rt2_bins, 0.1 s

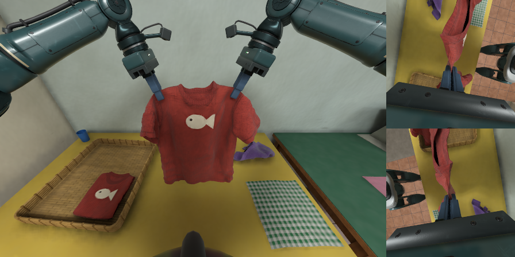R 504 -125 470, 1 35 -94, 100 0 1, 3. L 502 101 465, 1 -34 -94, -100 0 -1, 3. Base. Head 0 35. Camera 116 0 611, 82 0 -57, 0 -100 0

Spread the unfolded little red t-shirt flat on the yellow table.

0 128 128 128 128 128 128 255 128 128 128 128 128 128 255 134 127 128 128 128
